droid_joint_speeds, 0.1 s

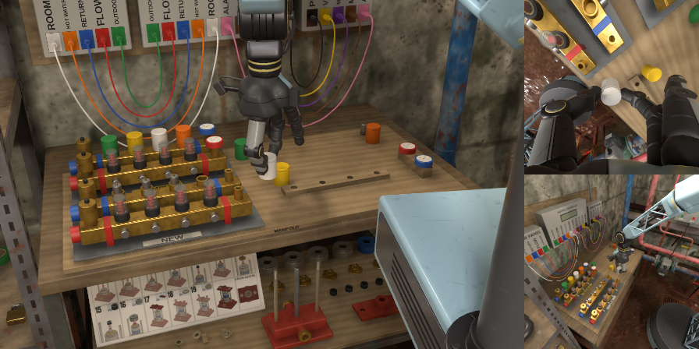R joints -57 50 -39 104 44 40 22, 652 308 132, 5 -2 -100, 88 -48 5, 28, tips 0 -28 175, 30 102 174, 0 23 177, -30 99 175. Torso joints 588. Camera -328 396 630, 88 -7 -48, -9 -100 -2

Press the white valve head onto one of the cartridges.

[-0.29, 0.16, -0.12, -0.48, -0.15, 0.35, 0.76, 0.91, 0.000, 0.000, 0.000, 0.000, 0.000, 0.000, 0.000, 0.000, 0.000, 0.000, 0.000, 0.000, -0.002]
